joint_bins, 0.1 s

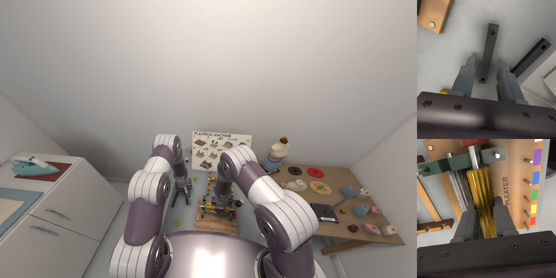R joints -32 34 45 97 -2 4 -55, 322 -23 101, 0 0 -100, -100 1 0, 26. L joints 1 58 20 97 2 4 17, 415 195 53, 0 0 -100, -34 94 0, 36. Torso joints 840. Base. Camera 25 9 920, 72 7 -69, 10 -100 0

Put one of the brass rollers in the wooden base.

128 129 128 127 128 127 128 35 128 128 128 128 128 128 128 99 128 128 128 128
